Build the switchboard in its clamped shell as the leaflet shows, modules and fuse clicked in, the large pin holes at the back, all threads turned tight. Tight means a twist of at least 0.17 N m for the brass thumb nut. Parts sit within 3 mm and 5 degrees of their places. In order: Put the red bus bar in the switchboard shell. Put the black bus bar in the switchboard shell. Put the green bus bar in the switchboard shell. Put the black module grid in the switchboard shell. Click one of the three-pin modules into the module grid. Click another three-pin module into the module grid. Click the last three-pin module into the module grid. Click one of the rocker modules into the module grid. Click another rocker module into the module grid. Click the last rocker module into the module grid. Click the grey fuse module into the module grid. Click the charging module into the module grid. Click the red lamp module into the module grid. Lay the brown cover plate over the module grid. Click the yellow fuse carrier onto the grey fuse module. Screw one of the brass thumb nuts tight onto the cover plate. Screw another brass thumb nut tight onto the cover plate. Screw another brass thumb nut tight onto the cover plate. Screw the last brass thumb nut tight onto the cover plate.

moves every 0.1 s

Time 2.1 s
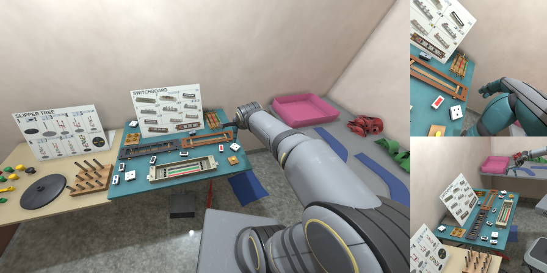C548 R531615351500600500513500599081t513490603i518589604m503590605e542551249 E508548

R501500500
R503498502500499500500
R506494505500496500500
R510496509500493500500
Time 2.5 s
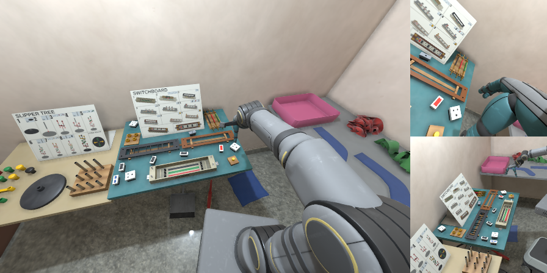C548 R532613352500600500511500599081t513490603i518589604m503590605e542551250 E508548

R514502513500490500500
R515507513500490500500
R513507511500491500500
R509505507
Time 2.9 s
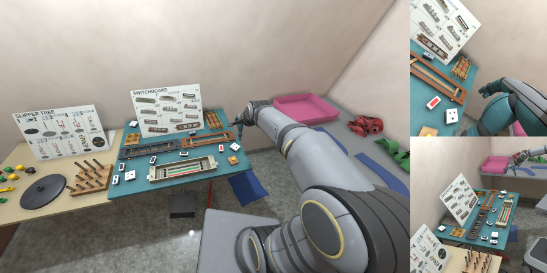C548 R536615356500600500500500600081t513490603i518589604m503590605e542551253 E508548

hold
R502501502500499500500
R501500501
hold
hold
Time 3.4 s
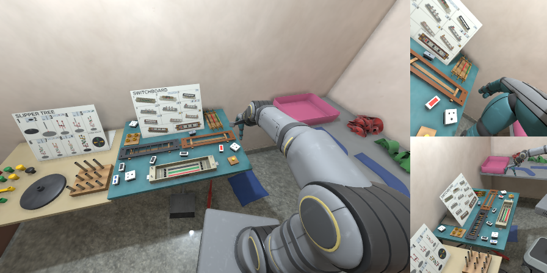C548 R537616357500600500498500600081t513490603i518589604m503590605e542551255 E508548

B501500501
B508498510
B521496526
B534494543
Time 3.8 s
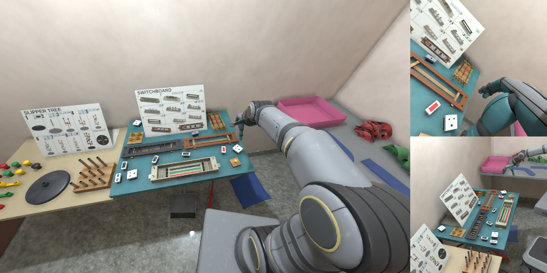C548 R537615357500600500498500600081t513490603i518589604m503590605e542551254 E508548

B544492556
B551491564
B553491567
B551492565
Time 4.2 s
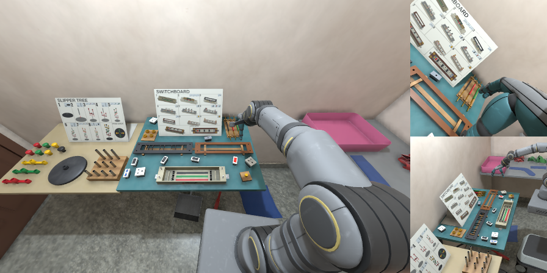C548 R537616357500600500498500600081t513490603i518589604m503590605e542551252 E508548

B545493557
B536494545
B523495529
hold
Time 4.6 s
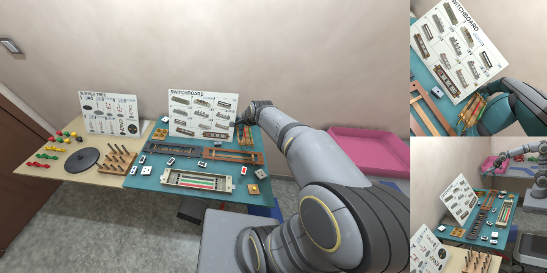C548 R537616356500600500498500600081t513490603i518589604m503590605e542551253 E508548

hold
hold
hold
hold
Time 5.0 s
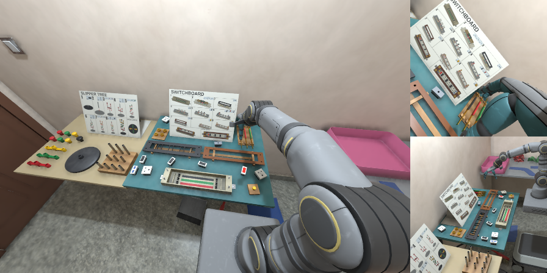C548 R537616357500600500498500600081t513490603i518589604m503590605e542551254 E508548

hold
R502501501500499500500
R508505506500496499500t500506501i500494501m500494500
R517512513500491498500t500511501i500489501m500488500
R528521523500484496500t500511501i500488501m500488500
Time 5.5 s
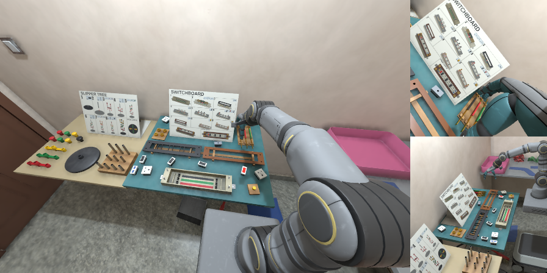C548 R539617358501600500494500600077t513495604i518583605m503584605e543551257 E508548

R537528530501478495500t500512500i500489500m500488500
R545534536502473494500t500511500i500489500m500488500
R550537540503470494500t500512500i500489500m500488500
R552539541504469494500t500513500i500489500m500488500
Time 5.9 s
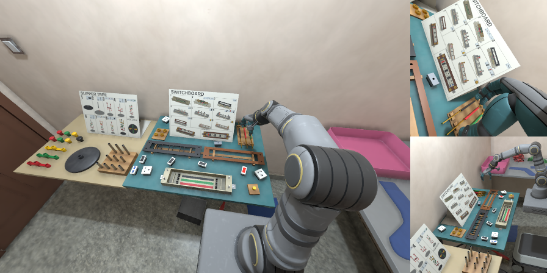C548 R553628370507600502466501594049t513508605i518569606m503569605e545555273 E508548

R553540542504468494500t500511500i500488500m500488500
R553540541505468494500t500510500i500489500m500489500
R552540541506467494500t500508500i500494500m500495500
R544542542508464494500t500503500i500496500m500496500
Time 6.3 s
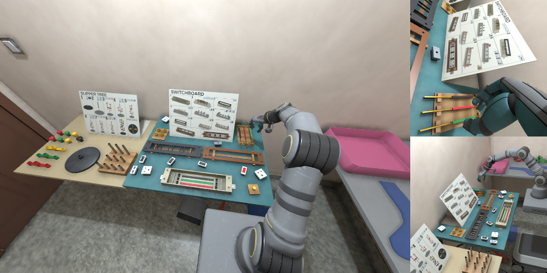C548 R570641384512599510434501575024t513520605i518557606m503557605e558569293 E508548

R531542541510461493500t500499500m500499500
R505539536513459492500t501506498i500494498m500496499
R482534529516459493500t500502500i500500499m500499500
R468527522516463495500i500501500
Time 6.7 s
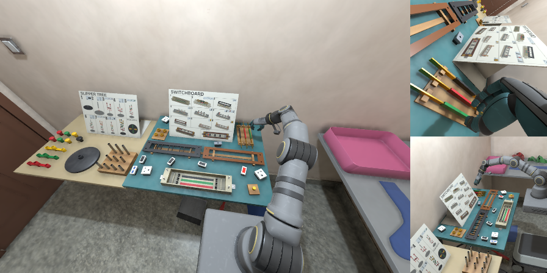C548 R575655397511595528407500537017t513524604i518552604m503554605e567593306 E508548

R466523517514469496500
R475522511510479498500m500501500
R485521506506489499500
R495515502
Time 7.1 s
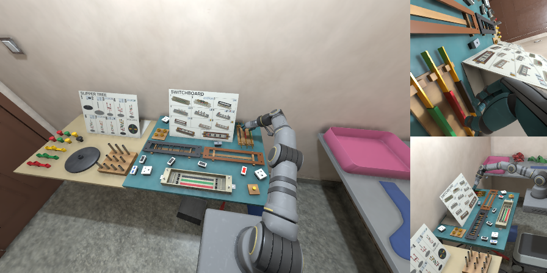C548 R565663402503590543400500508020t513523605i518555605m503555605e566604310 E508548

R498507501501499500500
hold
R500500500
hold
hold
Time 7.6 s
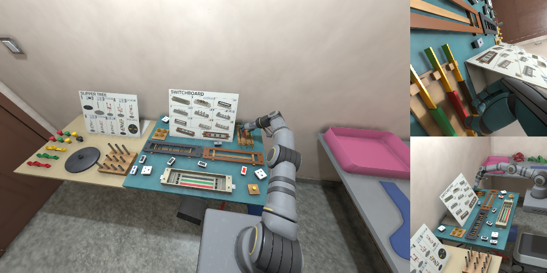C548 R565665403503590544400500507020t513523605i518555605m503555605e566606310 E508548

R501507499t500501500i500499500m500499500
R501514499
R500517499
R500514500t500503500i500497500m500497500
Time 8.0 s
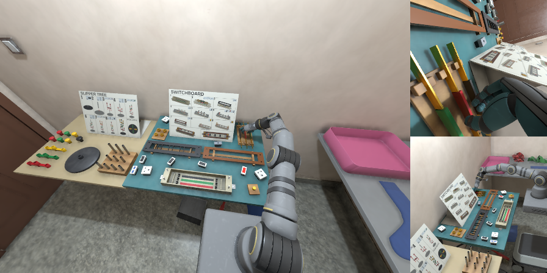C548 R565668403503590544400500507018t513524605i518554605m503554605e566607311 E508548

R500509500t500506500i500495500m500495500
Ri500495500m500495500
Rt500506500i500494500m500495500
Rt500505500i500494500m500495500
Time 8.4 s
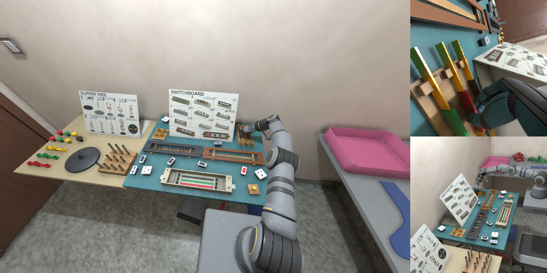C548 R565671403503590544400500507008t513530605i518549606m503549605e566609311 E508548

Rt500505500i500494500m500495500
Rt500501500i500495500m500494500
Rt500505498i500497498m500499499
Rt501510496i499494497m500499498
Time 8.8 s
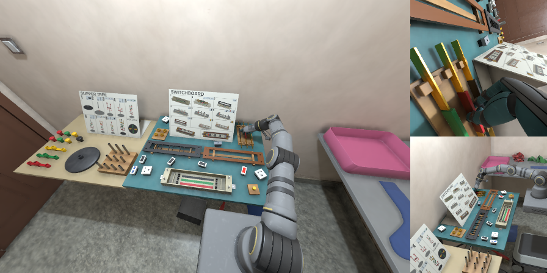C548 R565670403503590544400500507003t513530605i518546606m503546606e566609311 E508548

Rt501515494i499492496m500498497
R500498499
R500487499m500496498
R500475499t501512496
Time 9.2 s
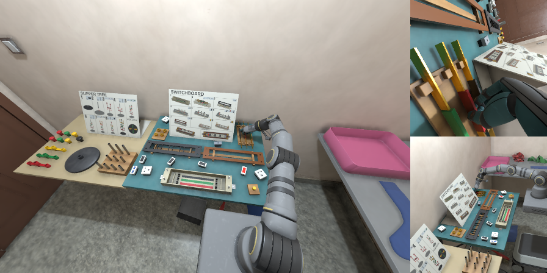C548 R565670402503590544400500507002t513533604i518546606m503547605e566608311 E508548

R500465499500502500500
R499460497500505499500
R497458493500512499500
R495455489500519499500
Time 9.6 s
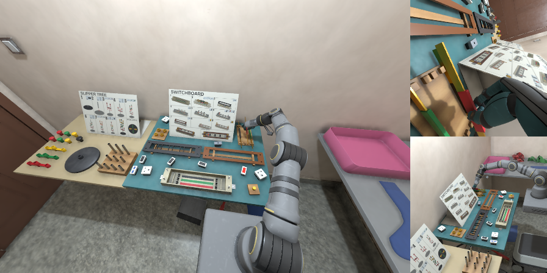C548 R564657402506590543401501513002t513532604i518546606m503547605e566596308 E508548

R492450483499529498500
R489445478499537498500
R484441472498543497500
R478443466498546497500
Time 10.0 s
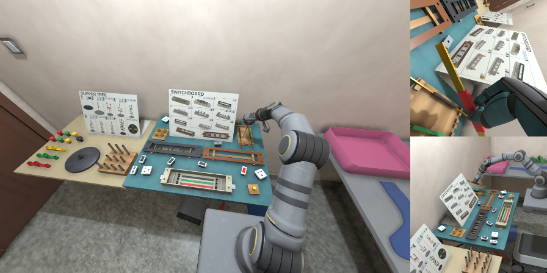C548 R562640395525590536414503550002t513532604i518546606m503547605e557571295 E508548

R469453459497545498500
R460466453498541499500
R454483450499534499500
R450497449499527499500
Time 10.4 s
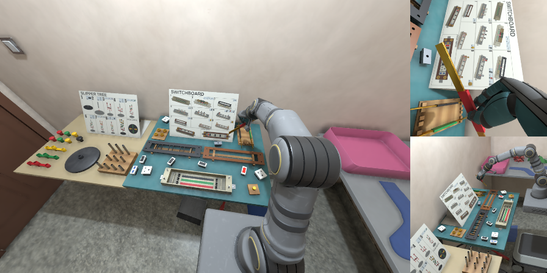C548 R550627380540590518447507585002t513532604i518546606m503547605e540556277 E508548

R448509450498522499500
R448516450498518499500
R448520451498516499500
R449521451498515499500
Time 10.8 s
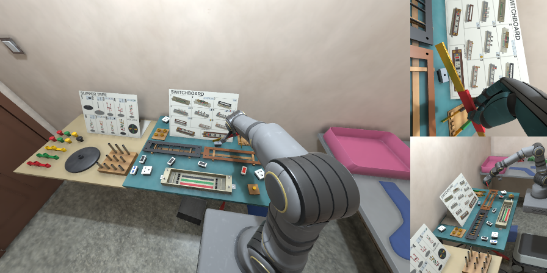C548 R532631362543590507468508594002t513532604i518546606m503547605e534553265 E508548

R449521451498515499500
R449521452499515499500
R449521451499515499500
R449521451499515500500e478503494
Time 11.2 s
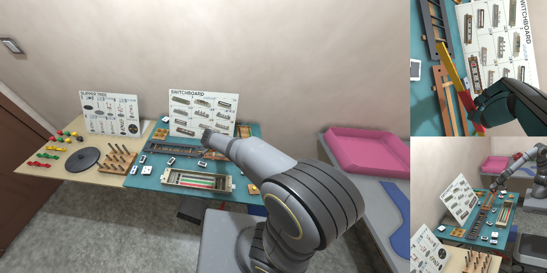C548 R515639345545589498485510598002t513532604i518546606m503547605e532552261 E508548

R449521451499514500500
R450521451498514500500
R451522453498514500500
R454523456498514500500
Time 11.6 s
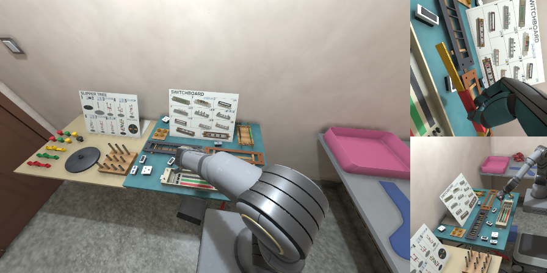C548 R497646328544589489502511599002t513532604i518546606m503547605e522554259 E508548

R463527465499511500500
R475530475499507501500
R487531486499504501500
R495529494
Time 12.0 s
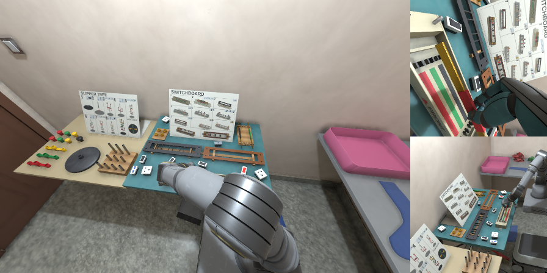C548 R487656317542589484512512599002t513532604i518546606m503547605e511559259 E508548

R499525498
R500521500
R501514500
hold
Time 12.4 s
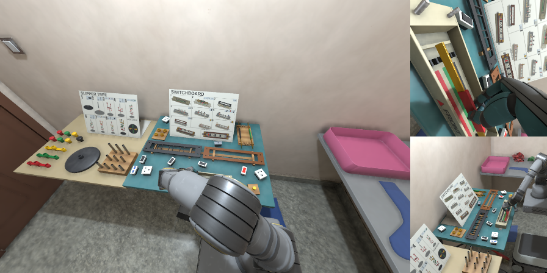C548 R486664317542589483513512598002t513532604i518546606m503547605e506562260 E508548

hold
hold
R501499501
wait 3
R501499501
hold
Ri499490496
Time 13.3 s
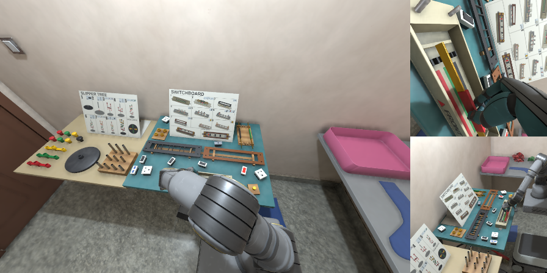C548 R487664317542589483512512598002t513532604i518546606m503547605e506562260 E508548

R501499501
hold
hold
R501505500501500500500
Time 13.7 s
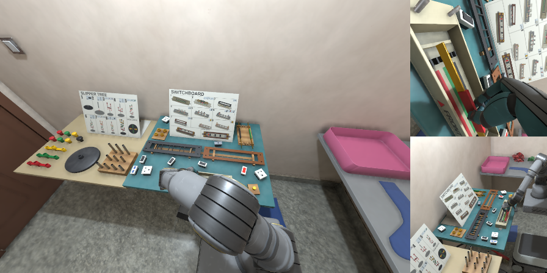C548 R487664317542589483512512598002t513532604i517546606m503547605e506562260 E508548

R501511499
R501514499
R501512499501500501500
R501510499
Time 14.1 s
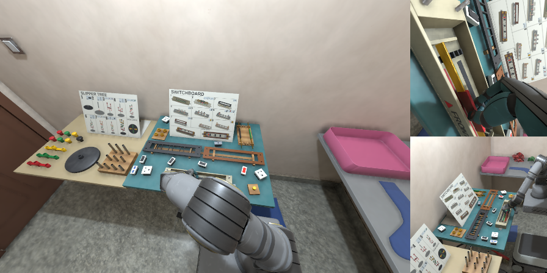C548 R487669317542590485512511599002t513532604i517546606m503547605e504564260 E508548

R501509499
hold
R500503500
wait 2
R501502500t502509497i500493497m501497499
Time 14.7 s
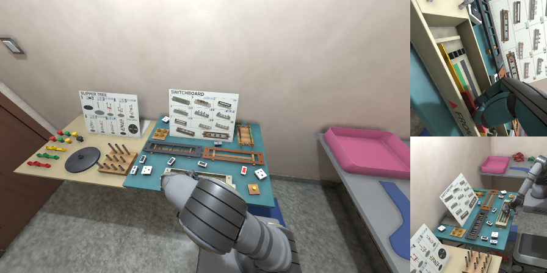C548 R486671317541590484513511599002t511532604i517546605m503547605e502565260 E508548

Rt501503499i500498499m500499500
Rt500499500i500501500m500501500
Rt500499500i500501500m500502500
Rt501498500i500502500m500502500
Rt501497500i500503500m500503500
Rt501496500
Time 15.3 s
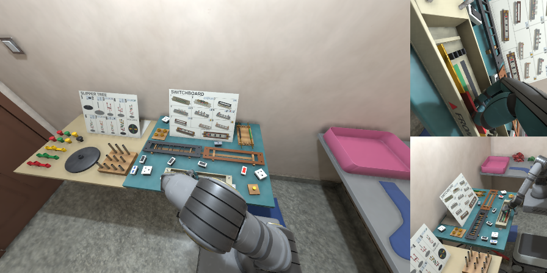C548 R486671317541590484513512599006t510531604i517548605m503549605e502565260 E508548

Rm500501500
Rt502496500
Rt502495500
hold
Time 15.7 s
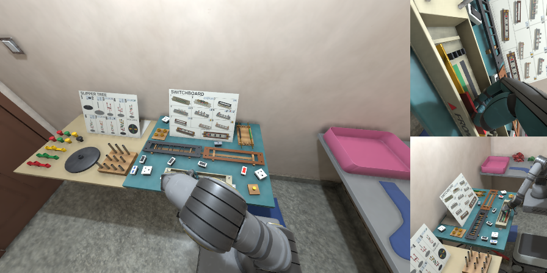C548 R486671317541590484513512598008t511530604i517550605m503550605e502565260 E508548

Rt502495500
Rt502495500
hold
R501499497
R501492497t502494501
R501483498
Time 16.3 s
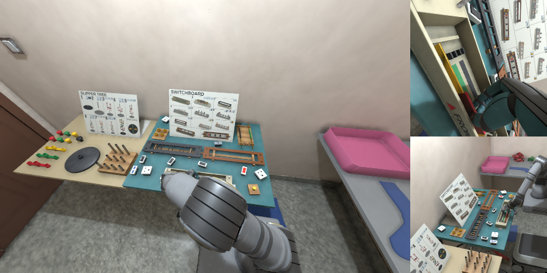C548 R487670317541590484513512598008t512529604i517550605m503550605e503565260 E508548

R500474499
R501469501
R503465503500499500500t499497500
R507464506500498499500i500504500m500504500
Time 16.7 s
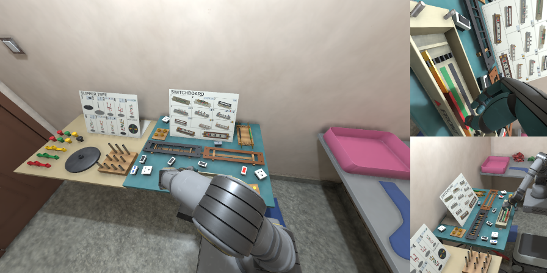C548 R487661317541590485512511599014t513524605i517550605m503550605e509560259 E508548

R517469514500495499500i500506500m500505500
R528476523501491500500
R541482533501487500500i501503500
R550485540501484500500
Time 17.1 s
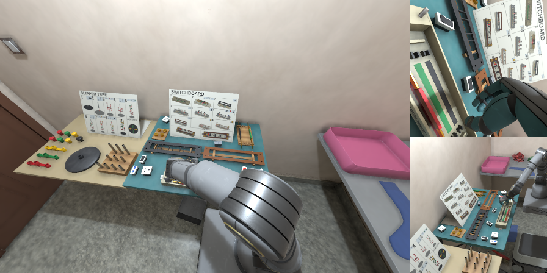C548 R494651324543590489503510599020t512523604i517555605m503555605e519556259 E508548

R556486544501482500500
R558486546501482500500
R558486546501482500500
R558486546501481500500
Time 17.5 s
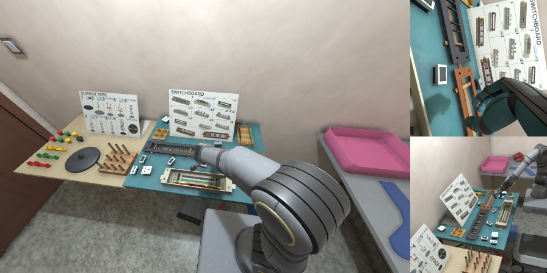C548 R513647340544590499482510598020t512523604i518555605m503555605e530553261 E508548

R558486546501481500500
R558486546501482500500
R553487543502483500500
R549488539502485500500
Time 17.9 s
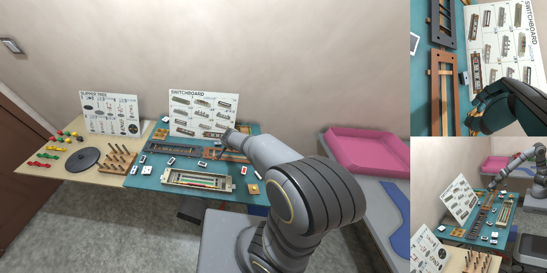C548 R532643355542590508462510592020t512523604i518555605m503555605e534553264 E508548

R545488536502485500500
R545489535502486500500
R545489535502486500500
R547489537502485500500
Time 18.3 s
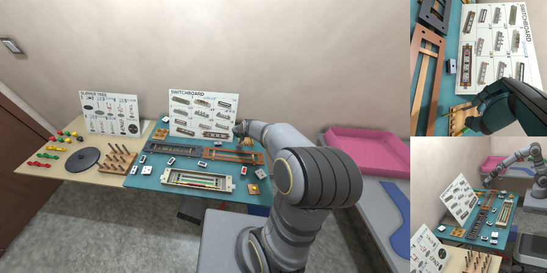C548 R546639368541590516447508585020t512523604i518555605m503555605e541554271 E508548

R551487541501483501500
R556486545501482501500
R559486547502481501500
R556492548502478501500
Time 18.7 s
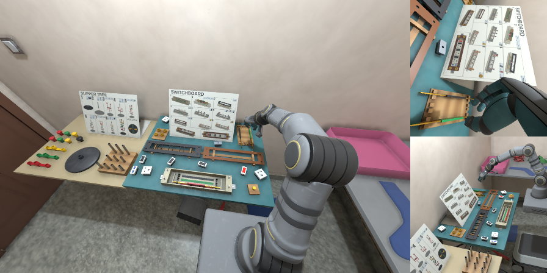C548 R564634383536590524431507572020t512523604i518555605m503555605e552560283 E508548

R550500549502474502500
R534516546502469502500
R510535537503466502500
R486549526503466503500
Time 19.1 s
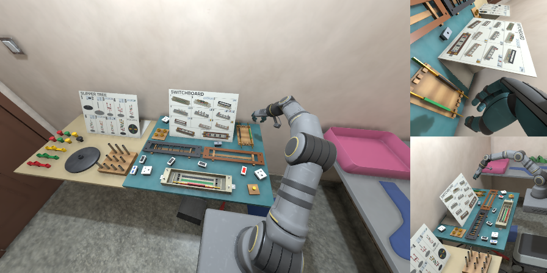C548 R575639398523591536411505545020t512523604i518555605m503555605e566579299 E508548

R469556516503469503500
R463554510502474503500
R463548506502480502500
R468538503501486502500
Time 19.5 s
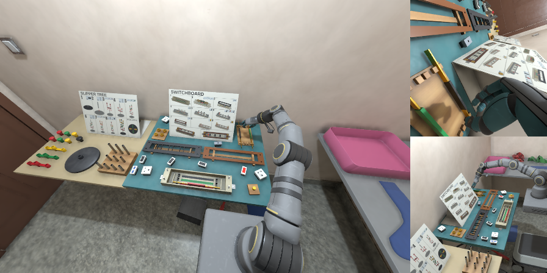C548 R564657403507590543401501514020t512523604i518555605m503555605e567598308 E508548

R475527501
R483516500
R491508500
hold
